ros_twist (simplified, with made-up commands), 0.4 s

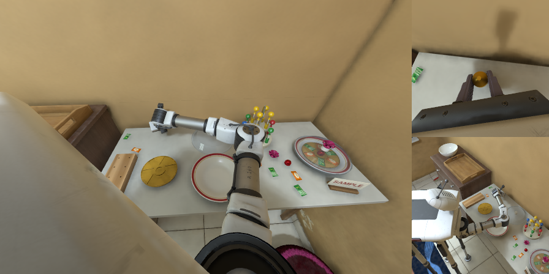R 600 587 824, 35 56 -75, 85 -53 1, 30. Base. Head 34 44. Camera 238 46 1332, 60 40 -69, 56 -83 0

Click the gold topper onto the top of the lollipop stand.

twist: {linear: {x: 0.086, y: -0.134, z: 0.107}, angular: {x: 0.00, y: 0.01, z: -0.20}}
gripper: {position: 0.000}
cmd_vel: {linear: {x: 0.000, y: 0.000}, angular: {z: 0.000}}
head: {pan: 0.00, tilt: 0.00}
